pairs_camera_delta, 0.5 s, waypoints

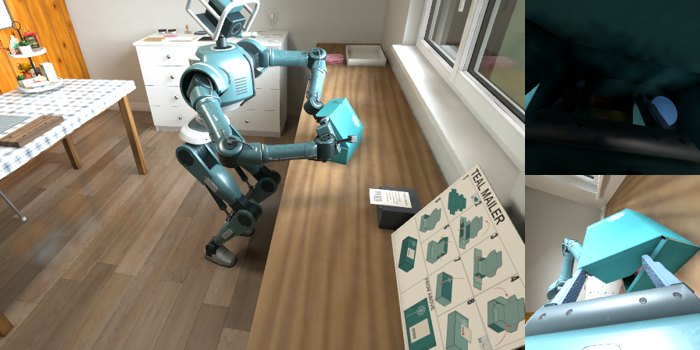R 261 -160 1237, 29 -37 88, 42 88 23, 100. L 356 -143 1393, 69 72 4, -49 51 -71, 90. Base. Camera 694, -4 -83 -56

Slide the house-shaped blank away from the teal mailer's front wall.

R: position x=+1 y=+4 z=+2 rotation rx=-0.3 ry=+0.0 rz=+0.5 grip=-1 | L: position x=-4 y=+3 z=+6 rotation rx=+1.0 ry=-1.2 rz=+1.6 | base forward=+0 left=+0 turn_left=+0.0
